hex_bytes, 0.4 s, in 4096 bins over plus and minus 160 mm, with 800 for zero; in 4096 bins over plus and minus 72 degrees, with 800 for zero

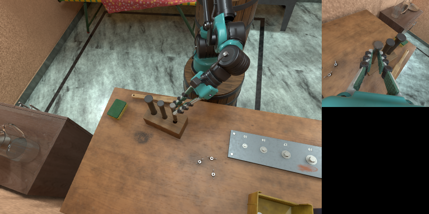R -33 624 321, -74 62 -27, -35 0 94, 16. Camera 803, -13 88 47, 99 15 0

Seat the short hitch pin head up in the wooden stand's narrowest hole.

7B180884E800800800FFF
